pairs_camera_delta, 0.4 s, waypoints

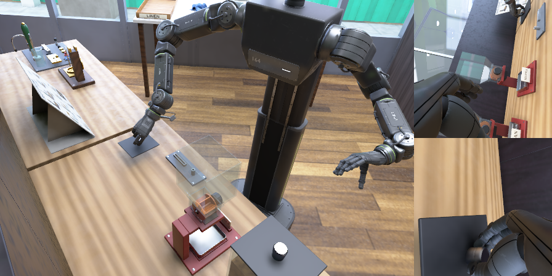R -284 12 1213, -52 56 64, -24 62 -74, 17, tips 13 23 105, 19 52 105, 4 52 105, -8 35 48, -18 34 43. L 443 128 904, -50 87 1, 85 49 18, 81, tips 13 10 103, 18 -89 104, 3 -90 105, -11 -90 102, -24 -88 86. Camera 880, 5 -76 -64

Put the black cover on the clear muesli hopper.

R: position x=+50 y=-71 z=-139 rotation rx=+1.4 ry=-15.0 rz=-13.3 grip=-15 thumb thumb_x=+1 thumb_y=+22 thumb_z=-7 index index_x=-1 index_y=-10 index_z=-3 middle middle_x=+0 middle_y=-10 middle_z=-5 ring ring_x=+0 ring_y=-1 ring_z=+1 little little_x=+1 little_y=-1 little_z=+1 | L: position x=+0 y=+0 z=+0 rotation rx=+0.1 ry=+0.0 rz=+0.0
